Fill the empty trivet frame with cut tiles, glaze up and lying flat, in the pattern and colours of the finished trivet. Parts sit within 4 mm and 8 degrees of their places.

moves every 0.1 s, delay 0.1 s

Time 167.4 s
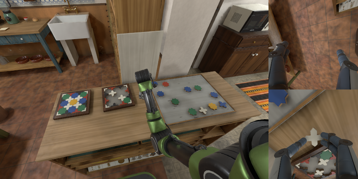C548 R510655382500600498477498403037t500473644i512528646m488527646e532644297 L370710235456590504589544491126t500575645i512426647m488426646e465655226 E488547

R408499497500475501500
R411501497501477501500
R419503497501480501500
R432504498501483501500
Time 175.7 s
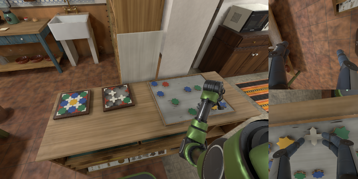C548 R618663356498600500402498481046t500468645i512531647m488531646e567649287 L370710236456590504589544491126t500575645i512426647m488426646e464655226 E488547

Rt500505500i500495500
Rt500505500i500495500m500496500
Rt500501500i500499500m500500501
Rt500509498i500493498m500494499
Rt500516495i500487496m500488497
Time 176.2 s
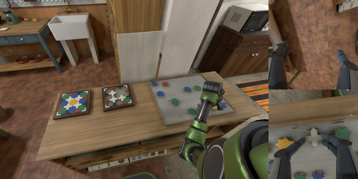C548 R618664356498600500402498481041t500470646i512528647m488529646e567649286 L370710236456590504589544491126t500575645i512426647m488426646e464655227 E488547

R499499499t500519494i500485496m500486496
R500492499t500514496i500487497m500488497
R499484499t500513496i500488497m500489497
R497478501500499500500t500512496i500489497m500490497
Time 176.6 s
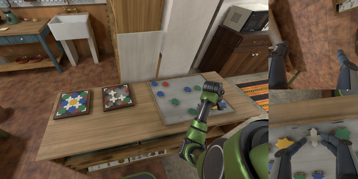C548 R618663356498600500402498481037t500473645i512527647m488528646e567649286 L370710236456590504589544491126t500575645i512426647m488426646e464655227 E488547

R491478502500498500500t500511497i500490497m500491498
R478483506500493500500t500510497
R464488509500488500500i500491498m500492498
R445493515500481500500
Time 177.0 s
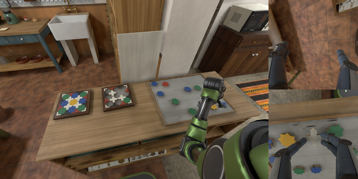C548 R615657357498600500402498479037t500473645i512527647m488528646e567648289 L370710236456590504589544491126t500575645i512426647m488426646e464655226 E488547

R430496519500476500500
R419498522500472500500
R414498524500470500500
R413498525500469501500
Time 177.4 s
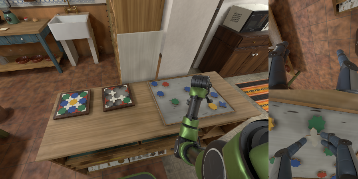C548 R595655363499600499411498455037t500473645i512527647m488528646e560650289 L370710236456590504589544491126t500575645i512426647m488426646e464655226 E488547

R412499525500469501500
R412499525500469501500
R411499525500469501500
R411499525500470501500
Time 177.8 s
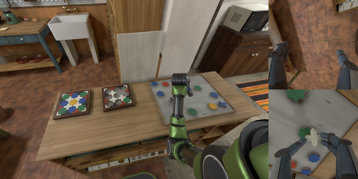C548 R566655372499600498432498427037t500473645i512527647m488528646e551650290 L370710236456590504589544491126t500575645i512426647m488426646e465655226 E488547

R411499525501470501500
R411499525501471501500
R411499525501472501500
R411499525500473501500
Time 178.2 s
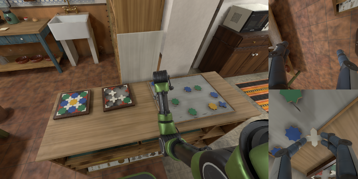C548 R537655380500600498461498408037t500473645i512527647m488528646e542647295 L370710235456590504589544491126t500575645i512426647m488426646e465655226 E488547

R411499526500474501500
R412498526501475501500
R412499526501476502500
R414500525501477502500
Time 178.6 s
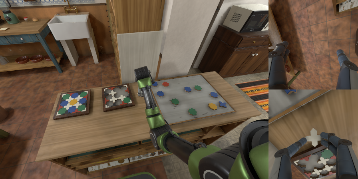C548 R507655389501600497490497401037t500473645i512527647m488528646e531641302 L370710235456590504589544491126t500575645i512426647m488426646e465655226 E488547

R419502523501479501500
R431503520501482501500
R445504516501486501500
R464503511501491501500
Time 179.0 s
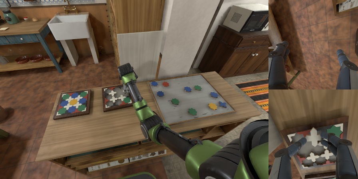C548 R480656397501600498515497401037t500473645i512527647m488528646e519632309 L370710235456590504589544491126t500575645i512426647m488426646e465655226 E488547

R479502506501495501500
hold
R497500501500499501500
hold
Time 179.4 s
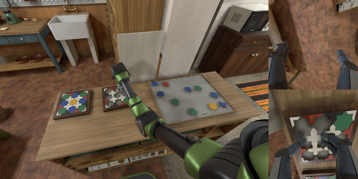C548 R470657400501600498523498403037t500473645i512527647m488528646e515627312 L370710235456590504589544491126t500575645i512426647m488426646e465655226 E488547

hold
hold
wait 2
R502499499
R503499499
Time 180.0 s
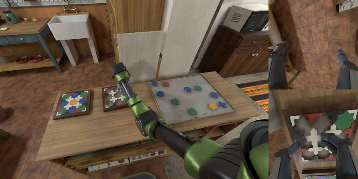C548 R470657400500600498524498403037t500473645i512527647m488528646e515627312 L370710235456590504589544491126t500575645i512426647m488426646e465655226 E488547

hold
hold
hold
R500504499
R500509499501499500500
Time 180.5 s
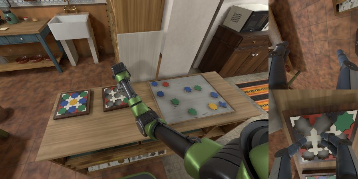C548 R470657400500600498524498403037t500473645i512527647m488528646e515627312 L370710235456590504589544491126t500575645i512426647m488426646e465655226 E488547

R500511499
R500510499
R500507499
R500505499
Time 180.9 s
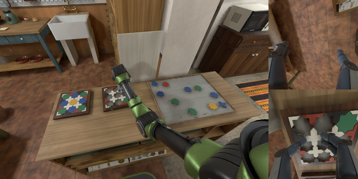C548 R470660400500600499524499403037t500473645i512527647m488528646e515628311 L370710235456590504589544491126t500575645i512426647m488426646e465655226 E488547

R501503499
R501502499
hold
hold
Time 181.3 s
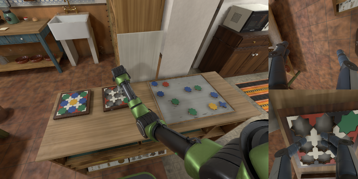C548 R470662400500600499524499403037t500473645i512527647m488528646e515629311 L370710235456590504589544491126t500575645i512426647m488426646e465655226 E488547

hold
Rt500509498
Rt500506499i500494499m500495499
Rt500499500i500499499m500499499
Rt500496501i500502500m500502500
Rt500495501i500503500m500503500
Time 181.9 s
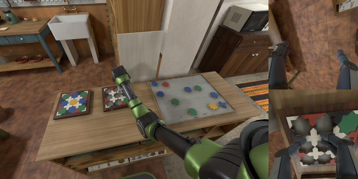C548 R470662400500600499524499403037t500473645i512527646m488528646e515629311 L370710235456590504589544491126t500575645i512426647m488426646e465655226 E488547

hold
Rt500498500
R501497500
R501495500t500499500i500502500m500501500
R503492500
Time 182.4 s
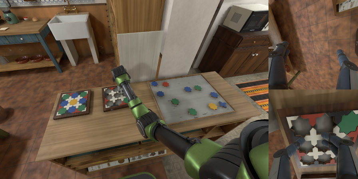C548 R470662400500600499524499403044t500468646i512530647m488530646e515629311 L370710235456590504589544491126t500575645i512426647m488426646e465655226 E488547

R508490500500502500500i500501500
R521489500500505500500
R537488501500508500500
R557490503500512500500
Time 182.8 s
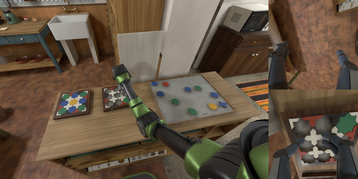C548 R472659400500600499523499403046t500468646i512531647m488531646e516629311 L370710235456590504589544491126t500575645i512426647m488426646e465655226 E488547

R574492504500516500500
R586495505500520500500
R593497506500522500500
R596499506500523500500
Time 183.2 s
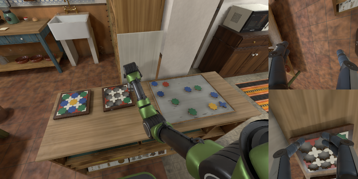C548 R494657402500600499506499400046t500468646i512531647m488531646e525633310 L370710235456590504589544491126t500575645i512426647m488426646e465655226 E488547

R597500506499523500500
R596499506500523499500
R596499505500524499500
R596499505500524499500
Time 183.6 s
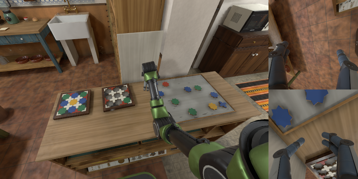C548 R526657404499600499480499402046t500468646i512531647m488531646e538636310 L370710235456590504589544491126t500575645i512426647m488426646e465655226 E488547

R597499505500524500500
R597499506500523500500
R597499506500523499500
R596499506500523499500
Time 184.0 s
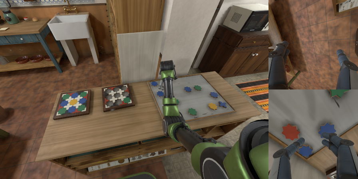C548 R558657406498600499454498411046t500468646i512531647m488531646e550636312 L370710235456590504589544491126t500575645i512426647m488426646e465655226 E488547

R596499506500523499500
R596499505500522499500
R596499505500521499500
R594499505500520499500
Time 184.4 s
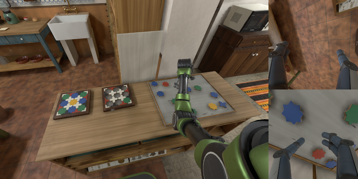C548 R589657409498600499432498426046t500468646i512531647m488531646e562630317 L370710235456590504589544491126t500575645i512426647m488426646e465655226 E488547

R589500505501519499500
R575501504501516500500
R560502502501513499500
R539501501500508499500
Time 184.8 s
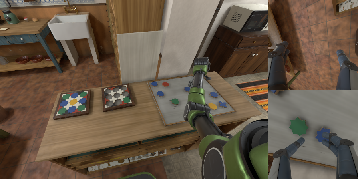C548 R619657411498600499418498443046t500468646i512531647m488531646e576620322 L370710235456590504589544491126t500575645i512426647m488426646e464655226 E488547

R522501500500505499500
R509500500
R503499499
hold
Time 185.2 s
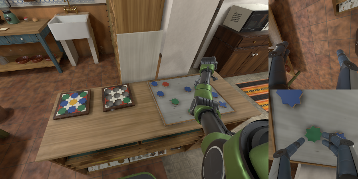C548 R630658411498600499414498450046t500468646i512531647m488531646e581614324 L370710235456590504589544491126t500575645i512426647m488426646e464655226 E488547

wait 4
R498498499
R497498499
hold
hold
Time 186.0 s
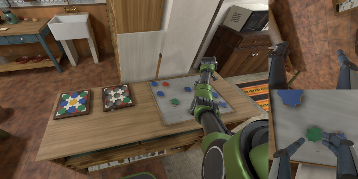C548 R630658411499600499414498450046t500468646i512531647m488531646e581614324 L370710235456590504589544491126t500575645i512426647m488426646e464655226 E488547

hold
R500507499
R500514499
R500516499
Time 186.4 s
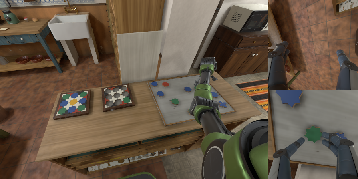C548 R630659411499600499414498450046t500468646i512531647m488531646e581614324 L370710235456590504589544491126t500575645i512426647m488426646e464655226 E488547

R499513499
R499507499
R499503499501500500500t500505500i500496500m500496500
Ri500495500
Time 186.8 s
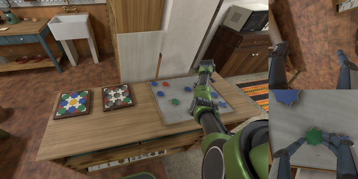C548 R630664411499600499413498450046t500468646i512531647m488531646e580614324 L370710235456590504589544491126t500575645i512426647m488426646e464655226 E488547

Rt500505500i500495500m500496500
Rt500504499i500497499
Rt500511497i500492498m500493499
Rt500517494i500487496m500488497
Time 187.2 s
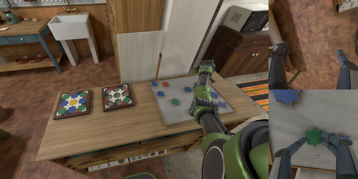C548 R630664411499600500413499450039t500472645i512529647m488528646e581615324 L370710235456590504589544491126t500575645i512426647m488426646e464655226 E488547

R500499499t500513496i500488497m500490497
R500492499t500507498i500493498m500494498
R499484498
R496478499t500506499m500495499
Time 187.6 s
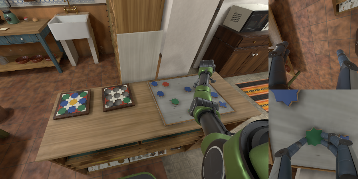C548 R630663411498600499413498450037t500474645i512528647m488528646e580615324 L370710235456590504589544491126t500575645i512426647m488426646e464655226 E488547

R491477498500499500500i500494499
R477482498500496500500
R462487497500493500500t500506498
R442492496500489500500
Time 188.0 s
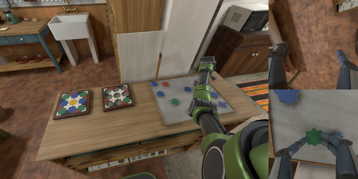C548 R625656411498600500415499448037t500473645i512528646m488527646e579616324 L370710235456590504589544491126t500575645i512426647m488426646e464655226 E488547

R426496495500487500500
R416498494500484500500
R410499494499483500500t500508498i500492498m500494498
R408498494499482500500t500510497i500491498m500492498
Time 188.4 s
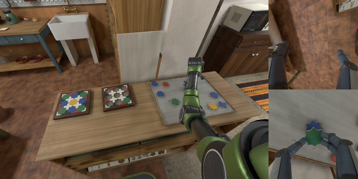C548 R602655410499600500424499435037t500474645i512528647m488527646e569625320 L370710235456590504589544491126t500575645i512426647m488426646e464655226 E488547

R408498494499482500500
R408499494500481501500
R408499494500480501500
R408499494500480501500
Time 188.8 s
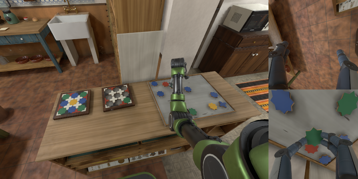C548 R571655408499600499439499421037t500474645i512528647m488527646e556632316 L370710235456590504589544491126t500575645i512426647m488426646e465655226 E488547

R407499494500480501500
R408499494500480500500t500506499i500494499m500495499
R408499494500480500500t500507498i500493498
R408499494500480500500t500506499
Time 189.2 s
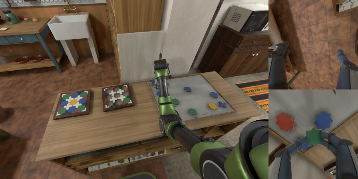C548 R541655407500600499459499409037t500473645i512528647m488527646e544635313 L370710235456590504589544491126t500575645i512426647m488426646e465655226 E488547

R408499494500480501500i500494499
R408499494500481501500
R408499494500481501500
R408499494500481501500
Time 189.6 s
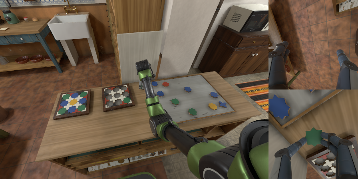C548 R510655405500600499481499402037t500473645i512528647m488527646e532633312 L370710235456590504589544491126t500575645i512426647m488426646e465655226 E488547

R408499494500481500500
R409499494500482500500t500507498i500493498m500495499
R409499494500482500500t500508497m500494498
R411500494500483501500t500509497i500492498
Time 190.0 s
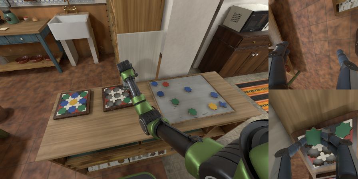C548 R479655404501600498502498400037t500473645i512528647m488527646e519628314 L370710235456590504589544491126t500575645i512426647m488426646e465655226 E488547

R416501494500484501500
R428503495501487501500t500510497i500491497m500492498
R443504496501490501500t500511497i500490497m500491498
R463503497501494501500t500512497
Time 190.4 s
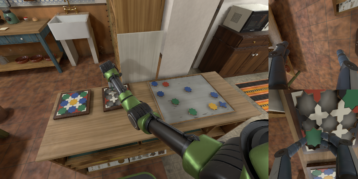C548 R452656402501600498520498402037t500473644i512528646m488527646e505617316 L370710235456590504589544491126t500575645i512426647m488426646e465655226 E488547

R479502498500496501500
hold
hold
R500499499
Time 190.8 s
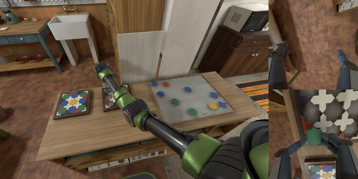C548 R445657402501600498524498403037t500473645i512528646m488527646e500611317 L370710235456590504589544491126t500575645i512426647m488426646e465655226 E488547

R501499499501500501500
hold
hold
hold
hold
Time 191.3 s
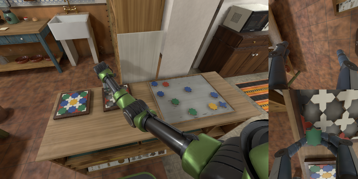C548 R445657402500600499524499403037t500473645i512528646m488527646e500612316 L370710235456590504589544491126t500575645i512426647m488426646e465655226 E488547

hold
hold
R502499499
R503499499
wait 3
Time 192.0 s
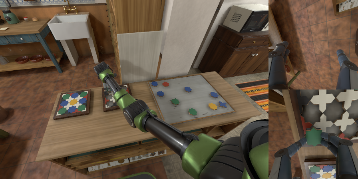C548 R445657402500600499524499403037t500473645i512528646m488527646e501612316 L370710235456590504589544491126t500575645i512426647m488426646e465655226 E488547

R501503500499500500500
R500507500499499499500
R500510500
R501509500
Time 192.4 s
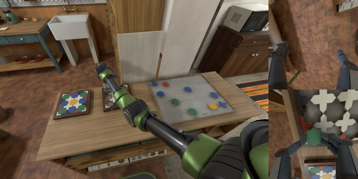C548 R445659402501600498525498403037t500473645i512528646m488527646e501611317 L370710235456590504589544491126t500575645i512426647m488426646e465655226 E488547

R501507499
R501505499
R501504499
hold
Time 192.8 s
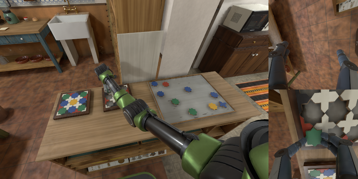C548 R445662402501600498525498403037t500473645i512528646m488527646e500611317 L370710235456590504589544491126t500575645i512426647m488426646e465655226 E488547

R501501499
hold
hold
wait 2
Rt500508498i500493498m500494498
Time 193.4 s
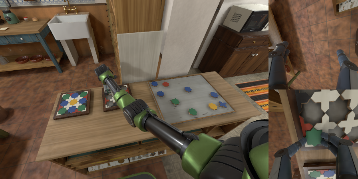C548 R445662402501600498525498403037t500473645i512528646m488527646e500611317 L370710235456590504589544491126t500575645i512426647m488426646e465655226 E488547

Rt500501500i500498500m500499500
Rt500496501i500502500m500502500
Rt500495501m500503500
Rt500495501m500503501
Rt500498500
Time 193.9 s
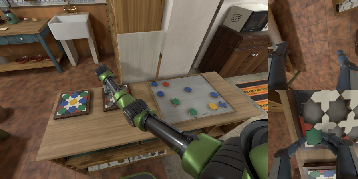C548 R445662402501600498525498403042t500470645i512529646m488529646e500611317 L370710235456590504589544491126t500575645i512426647m488426646e465655226 E488547

R501497499
R502495499t500499500i500501500m500501500
R504492499
R509490499500501500500
R522488500500503500500
